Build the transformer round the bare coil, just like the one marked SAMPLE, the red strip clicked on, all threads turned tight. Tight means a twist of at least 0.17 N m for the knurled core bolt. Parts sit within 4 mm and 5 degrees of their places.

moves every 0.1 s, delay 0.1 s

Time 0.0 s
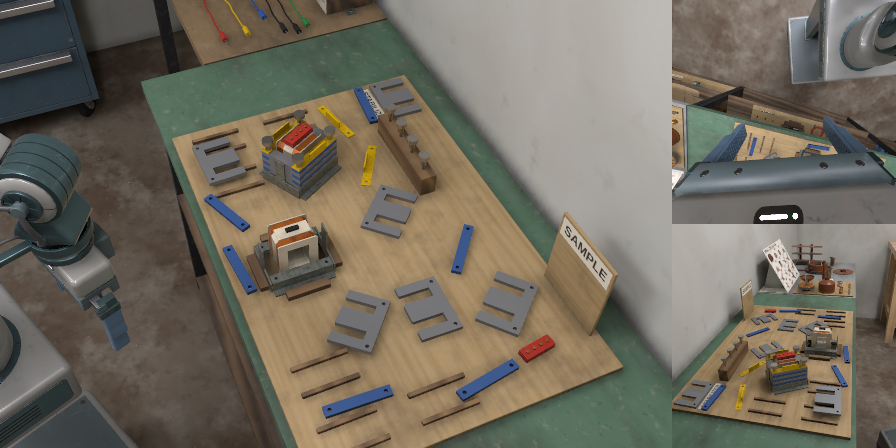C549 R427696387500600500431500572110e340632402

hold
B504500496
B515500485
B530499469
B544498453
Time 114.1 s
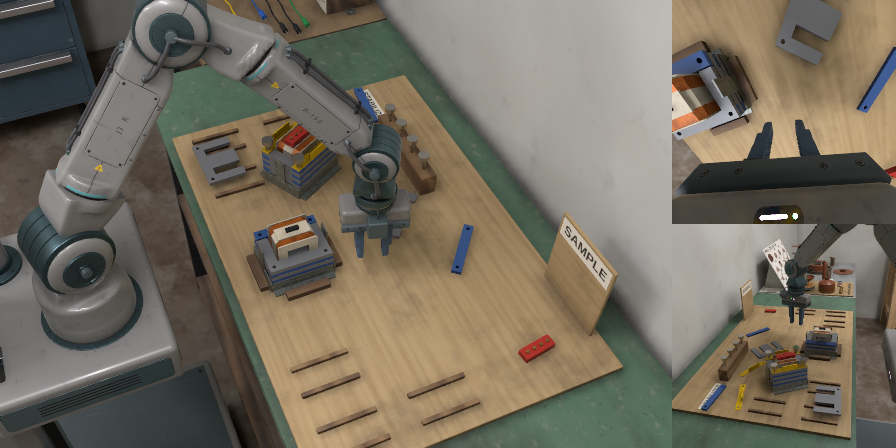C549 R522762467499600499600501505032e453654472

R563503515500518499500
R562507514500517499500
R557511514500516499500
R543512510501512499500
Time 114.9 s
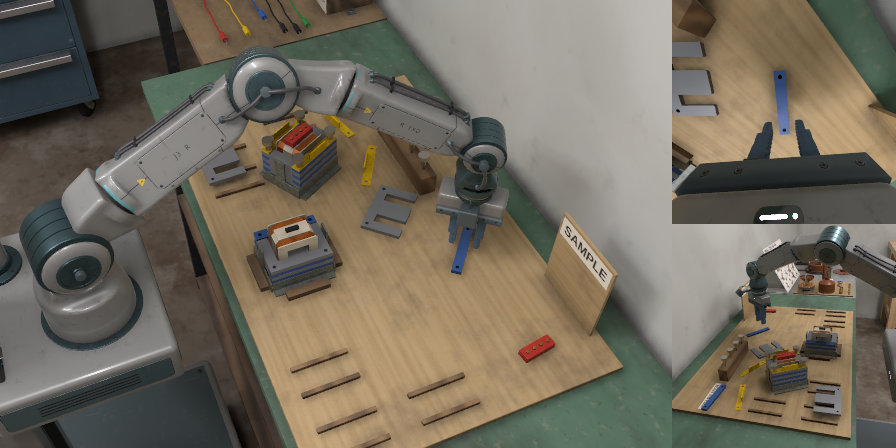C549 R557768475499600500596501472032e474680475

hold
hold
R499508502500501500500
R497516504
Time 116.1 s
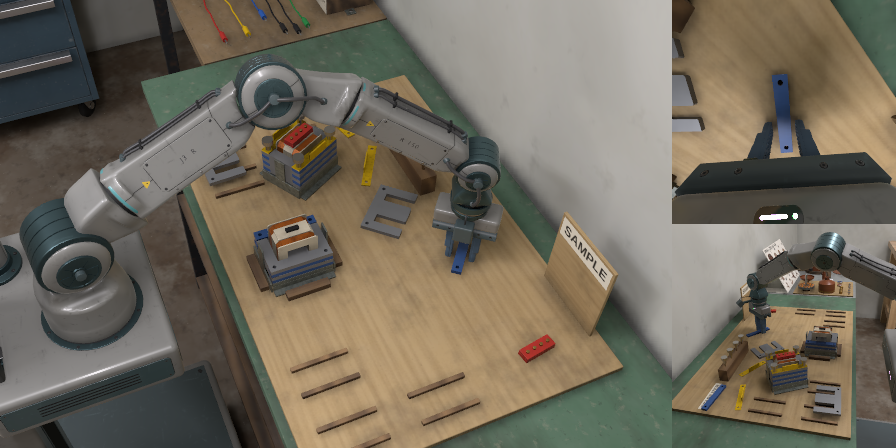C549 R556779477500600500596500471032e476684477

R500499500500501500468
hold
hold
hold
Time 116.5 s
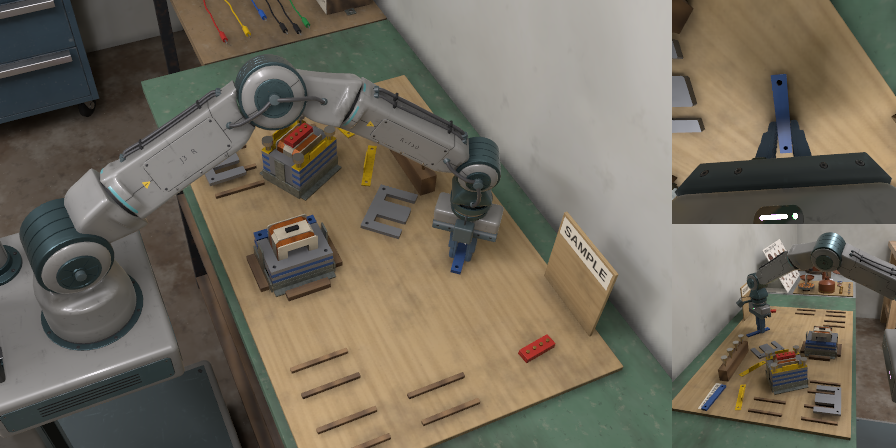C549 R556779477500600500595500470018e476684477

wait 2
R499491500500499500500
R497483500500496500500
R487479498500486500500
R475481496500474500500
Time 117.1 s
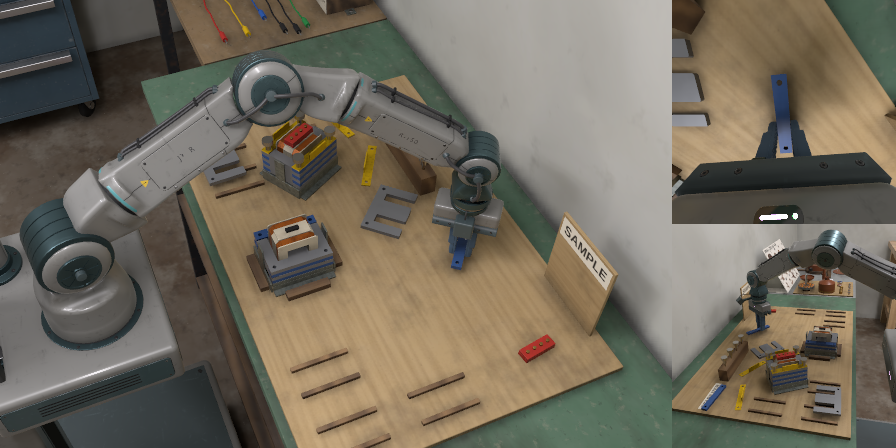C549 R554774476500600500598500478018e474680476

R463479495500460500500
R454476494500451499500
R449475493500445500500
R448475493499444500500
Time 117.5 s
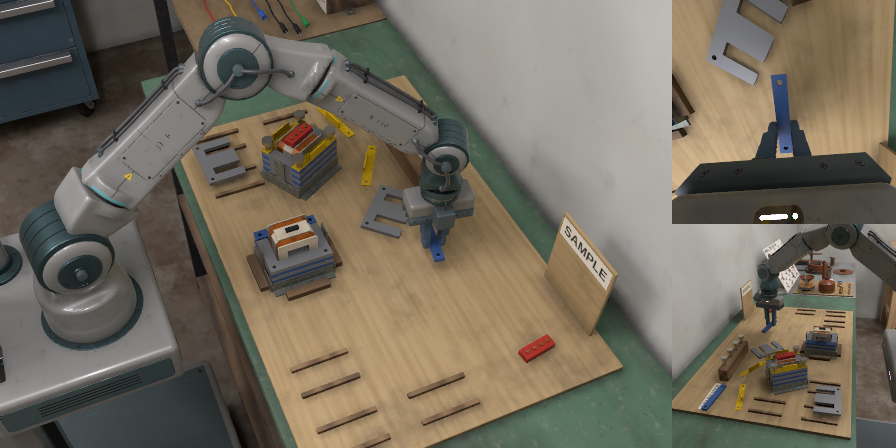C549 R537765474501600500592499540018e461661471

R448476493499444500500
R448476493500444500500
R448478492500444501500
R449482492499444501500
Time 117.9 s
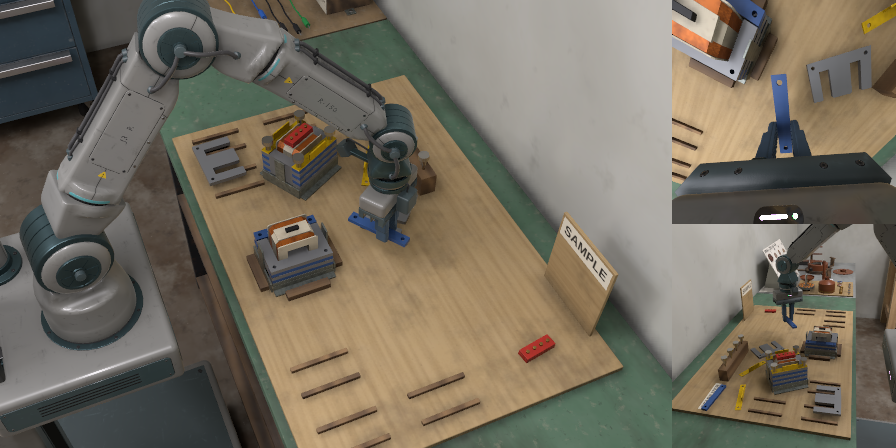C549 R517756471501600500536499593018e445645460

R451489493499447500500
R455495494500451500500
R467499494500463501500
R479501496500476501500
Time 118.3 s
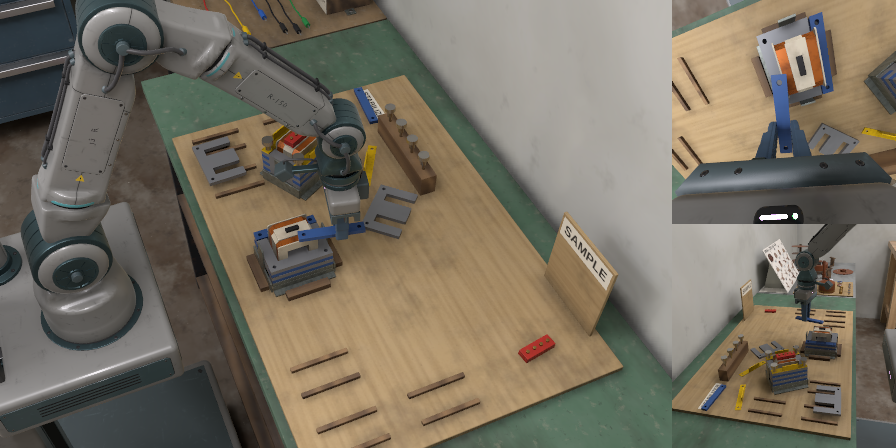C549 R499753468501600500471500596018e433638452

R490501499500489501500
R496500500500496500500
hold
hold
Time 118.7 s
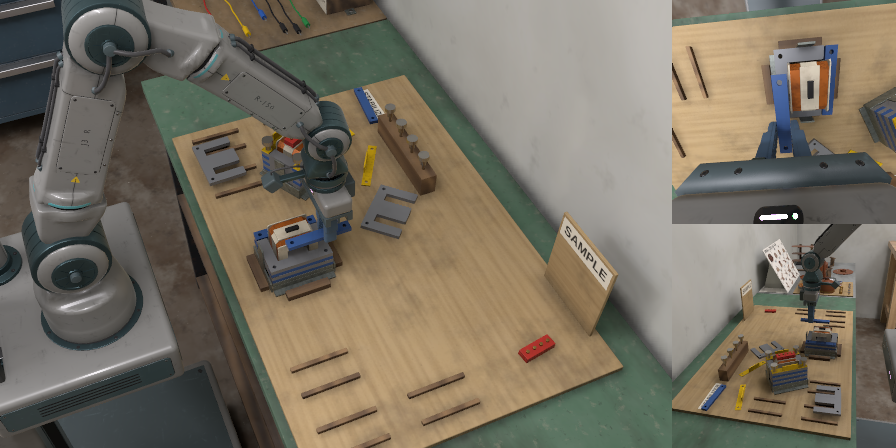C549 R496753468500600500461500592018e431637451

R500504500
R500509499
R500516499
R500521500
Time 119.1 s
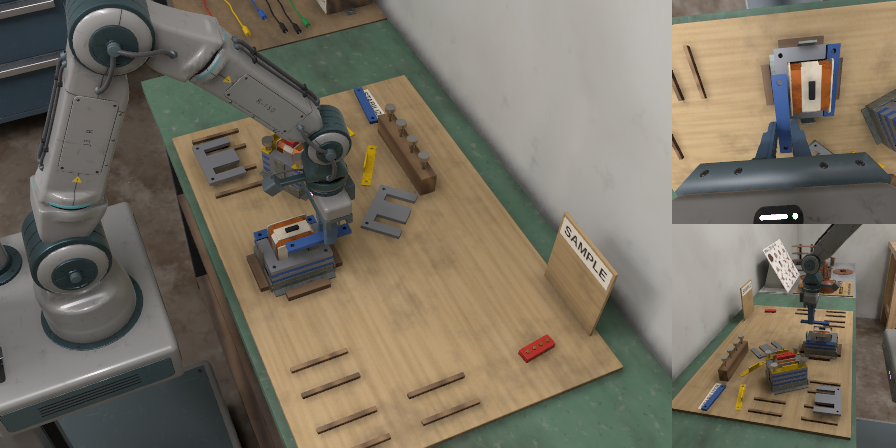C549 R497757468500600500461500592018e433638452

R499522501
R499518501
R499511500
R500506500500500500510
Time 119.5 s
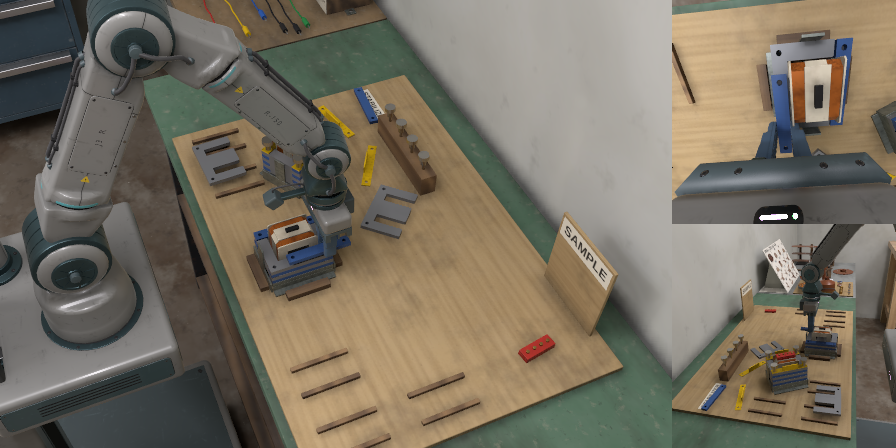C549 R496764468500600500461500592018e438640454

R500502500500500500505
hold
hold
hold
R501500501
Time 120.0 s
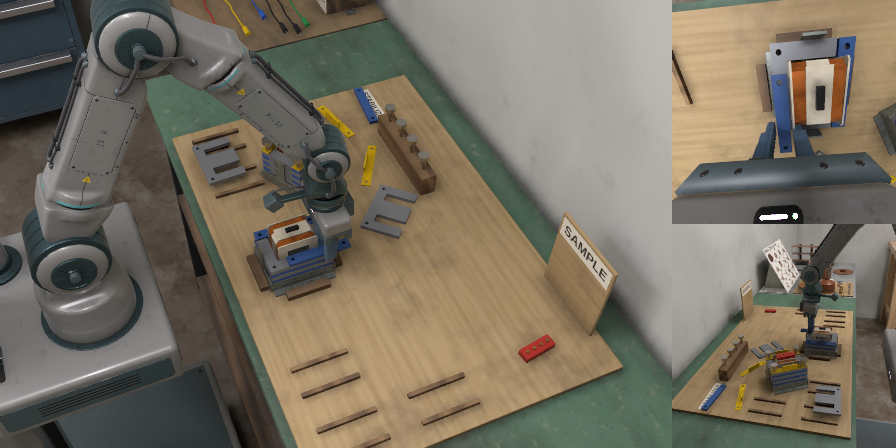C549 R496765468500600500461500592023e439640454

R503499502
R510499504
R516500506
R518501507
